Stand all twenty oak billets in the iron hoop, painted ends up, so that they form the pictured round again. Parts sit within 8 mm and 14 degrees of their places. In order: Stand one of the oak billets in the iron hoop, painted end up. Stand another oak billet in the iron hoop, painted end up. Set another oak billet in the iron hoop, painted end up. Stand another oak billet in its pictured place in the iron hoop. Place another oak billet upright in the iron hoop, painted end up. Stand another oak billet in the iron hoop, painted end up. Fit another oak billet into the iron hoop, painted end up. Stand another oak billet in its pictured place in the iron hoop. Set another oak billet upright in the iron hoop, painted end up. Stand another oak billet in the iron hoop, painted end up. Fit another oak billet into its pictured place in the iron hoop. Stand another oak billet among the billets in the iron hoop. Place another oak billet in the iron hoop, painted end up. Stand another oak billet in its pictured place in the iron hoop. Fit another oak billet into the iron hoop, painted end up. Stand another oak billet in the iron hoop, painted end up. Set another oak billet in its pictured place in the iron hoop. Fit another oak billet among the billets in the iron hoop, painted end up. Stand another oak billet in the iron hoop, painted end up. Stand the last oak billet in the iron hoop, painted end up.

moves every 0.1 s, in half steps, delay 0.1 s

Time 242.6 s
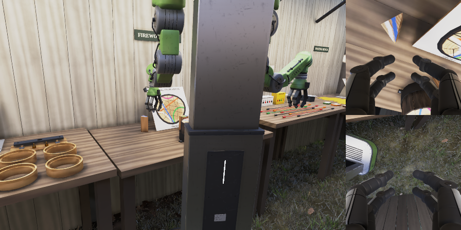C514 R679559556500600500589500545034t519475647i518525646m482525647r482475646e619525516 L464581601501600499570500572031t519524647i518477646m482477647r482523647e482521528

L440520520502526502500
L469518510502514502500
L490510503
hold
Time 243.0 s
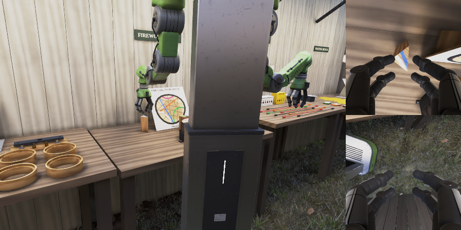C514 R679559556500600500589500545034t519475647i518525646m482525647r482475646e619525516 L453585605501600500581500559031t519524647i518477646m482477647r482523647e478519533

hold
L500500498
L498502498
L500510498
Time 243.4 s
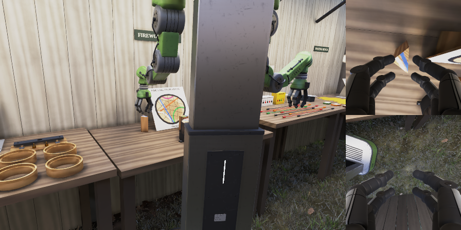C514 R679559556500600500589500545034t519475647i518525646m482525647r482475646e619525516 L453585605500600500581500559031t519524647i518477646m482477647r482523647e478520532

L500520498
L502528498
L500530498
L500526498
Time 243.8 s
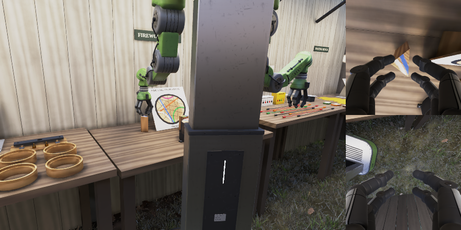C514 R679559556500600500589500545034t519475647i518525646m482525647r482475646e619525516 L453590605500600500581500559031t519524647i518477646m482477647r482523647e478521533

L500520498t500497500i500502500m500504500r500497500
L500512498t500495500i500504500m500506500r500495500
Lt500495500i500504500r500495500
Lt500495500i500504500m500506500r500495500
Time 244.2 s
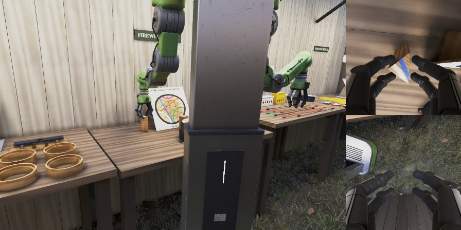C514 R679559556500600500589500545034t519475647i518525646m482525647r482475646e619525516 L453594606500600500581500559025t519520647i518479646m482481647r482520647e478522533

Lt500495500i500504500m500506500r500495500
Lt500495500i500504500m500506500r500495500
Lt500499499i500501500m500503499r500498499
Lt500494497i500509497m500510495r500490496
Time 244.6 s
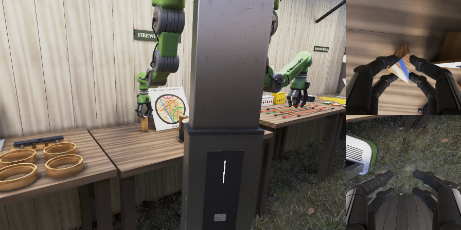C514 R679559556500600500589500545034t519475647i518525646m482525647r482475646e619525516 L453594606500600500581500559018t519516647i518482647m482484648r482517647e478522533

Lt500489495i500517493m500518491r500482492
Lt500485494i500521491m500523489r500478490
Lm500521491
hold
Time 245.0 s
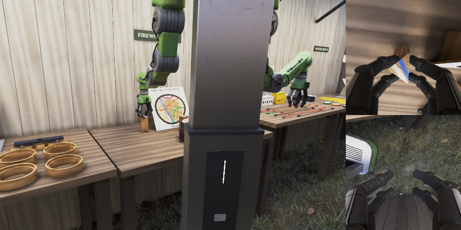C514 R679559556500600500589500545034t519475647i518525646m482525647r482475646e619525516 L453594606500600500581500559015t519515646i518484646m482486646r482515646e478522533

hold
Lt500488495i500516493m500517493r500483493
L500496498t500491496i500513495m500514494r500486494
L500482498
L498460496
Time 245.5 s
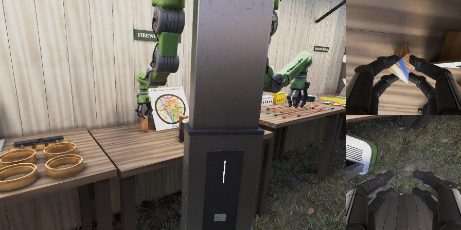C514 R679559556500600500589500545034t519475647i518525646m482525647r482475646e619525516 L453593606500600500581500559016t519515646i518484646m482486646r482516646e478522533

L498422498t500490496
L502388498i500514494m500515494r500484494
L509374493t500488495i500516493m500517493r500482493
L523380487t500486494i500519492m500519491r500480491
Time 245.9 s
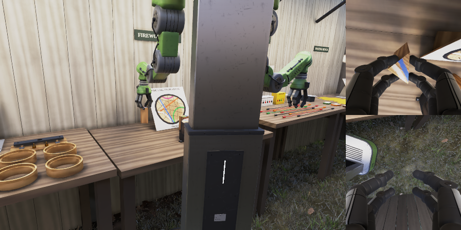C514 R679559556500600500589500545034t519475647i518525646m482525647r482475646e619525516 L454572605500600501581500559015t519515646i518484646m482486646r482516646e479516531

L549416474498498500500m500520491r500479491
L580456460498496500500
L603484449498496498500
L616494441
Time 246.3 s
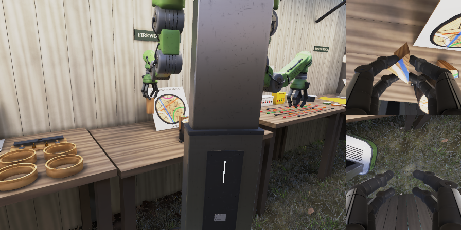C514 R679559556500600500589500545034t519475647i518525646m482525647r482475646e619525516 L469560597500600501579500561015t519515646i518484646m482486646r482515646e486514523

L621500437
L623500436498502498500
L621500439498504498500
L621502439500508498500
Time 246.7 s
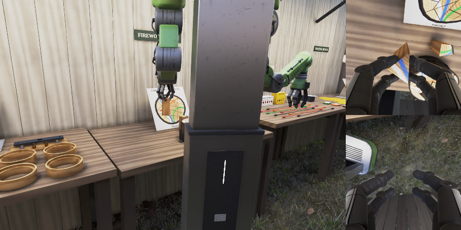C514 R679559556500600500589500545034t519475647i518525646m482525647r482475646e619525516 L496559584499600501580500560015t519515646i518484646m482486646r482515646e494517509

L621502439500510498500
L621500439498510498500
L621500437498512498500
L617500439498514498500
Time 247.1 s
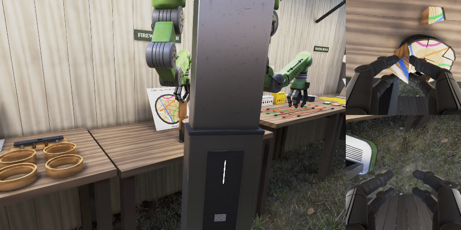C514 R679559556500600500589500545034t519475647i518525646m482525647r482475646e619525516 L523560571499600501585500553015t519515646i518484646m482486646r482515646e498519501

L606502445498514498500
L589504453500512498500
L559510469
L528514482
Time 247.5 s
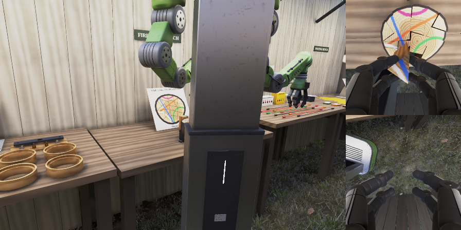C514 R679559556500600500589500545034t519475647i518525646m482525647r482475646e619525516 L542561562499600501588501547015t519515646i518484646m482486646r482515646e501521500

L509510491500502498500
L501502496500502498500
hold
hold
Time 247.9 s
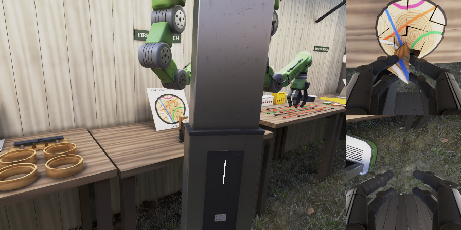C514 R679559556500600500589500545034t519475647i518525646m482525647r482475646e619525516 L543562561500600500589500546015t519515646i518484646m482486646r482515646e501522500

L500504498i500520491
L502510498
L502510498
L500506498
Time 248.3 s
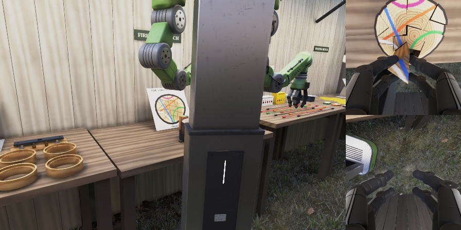C514 R679559556500600500589500545034t519475647i518525646m482525647r482475646e619525516 L544564561500600500589500546015t519515646i518484646m482486646r482515646e501523500

hold
hold
hold
L498502498
L498506498500500502500
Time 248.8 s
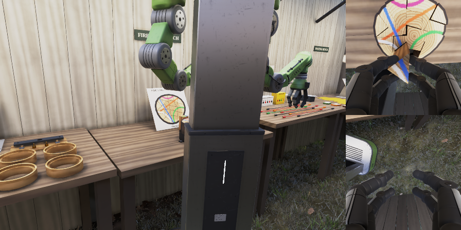C514 R679559556500600500589500545034t519475647i518525646m482525647r482475646e619525516 L544565561500600500589500546015t519515646i518484646m482486646r482515646e501523500

L498508498
L498510498
L498510498
L498506498
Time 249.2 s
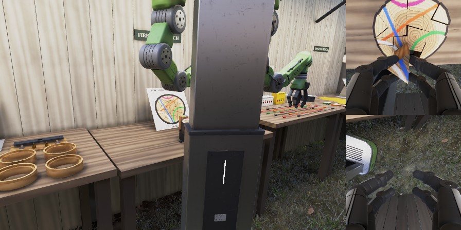C514 R679559556500600500589500545034t519475647i518525646m482525647r482475646e619525516 L543567561499600500589501546015t519515646i518484646m482486646r482515646e501524500

hold
hold
L500506496
L500518496
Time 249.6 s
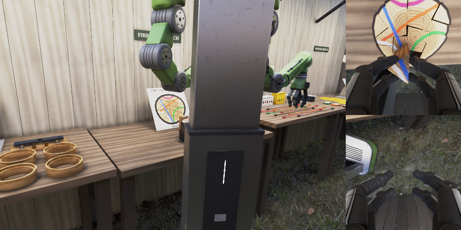C514 R679559556500600500589500545034t519475647i518525646m482525647r482475646e619525516 L543568561499600500589501546015t519515646i518484646m482486646r482515646e501525500

L498534498500502498500
L498546498
L498550498
L498548498
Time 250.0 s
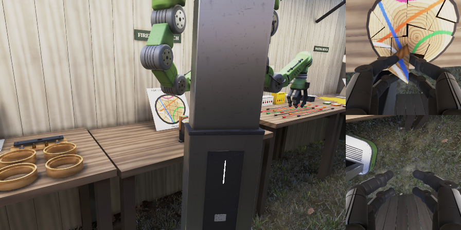C514 R679559556500600500589500545034t519475647i518525646m482525647r482475646e619525516 L543578561500600500589500545015t519515646i518484646m482486646r482515646e500529499

L498540498
L498530496
L498526496
L498524498502502500500
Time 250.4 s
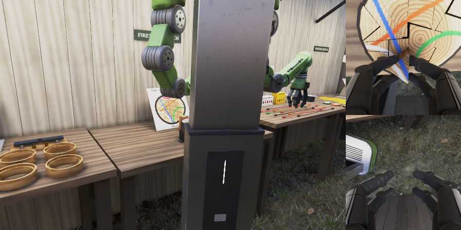C514 R679559556500600500589500545034t519475647i518525646m482525647r482475646e619525516 L543586561500600500589500545015t519515646i518484646m482486646r482515646e500532498

L498516498
L500508496500500500500
Lm500519492
L498500498
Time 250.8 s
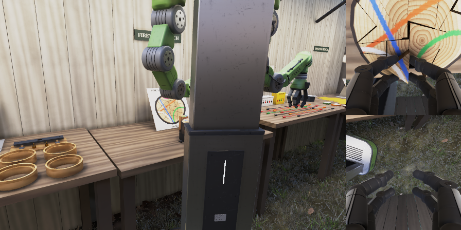C514 R679559556500600500589500545034t519475647i518525646m482525647r482475646e619525516 L543588561499600500589500545015t519515646i518484646m482486646r482515646e500533498

hold
L498498498
Lt500489496i500515494m500515495r500484494
Lt500496498i500505498m500505498r500495498
Lt500501500i500499500m500499500r500501500
Lt500501500i500499500r500501500
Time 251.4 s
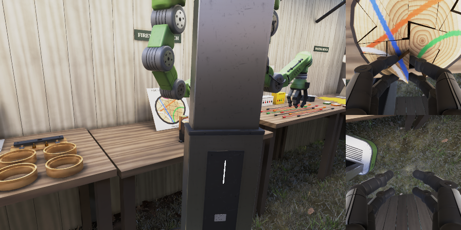C514 R679559556500600500589500545034t519475647i518525646m482525647r482475646e619525516 L543588561499600500589500545018t519516646i518482646m482484647r482517647e500533498

Lt500502500i500499500m500499500r500501500
Lt500502500i500498500m500498500r500502500
Lt500505500i500496500m500494500r500505500
Li500495500m500493500
Li500497500m500495500
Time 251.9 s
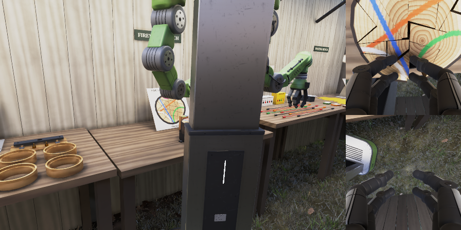C514 R679559556500600500589500545034t519475647i518525646m482525647r482475646e619525516 L543588561500600500589500545025t519520646i518479646m482481647r482520647e500533498

hold
Lt500501500
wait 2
L498480498t500506500i500494500m500494500r500506500
L496462502500496500500t500511500i500489500m500489500r500512500
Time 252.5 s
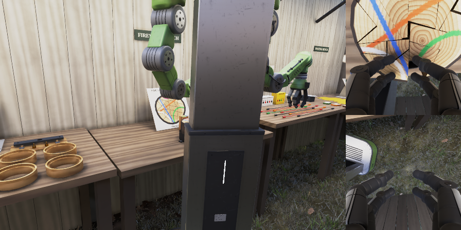C514 R679559556500600500589500545034t519475647i518525646m482525647r482475646e619525516 L543588561499600500589500545030t519523646i518477646m482477647r482523647e500532498

L490462517500480500500t500512500i500488500m500488500r500512500
L482470534500460500500
L473482556500438500500r500504500
L465494573500420500500
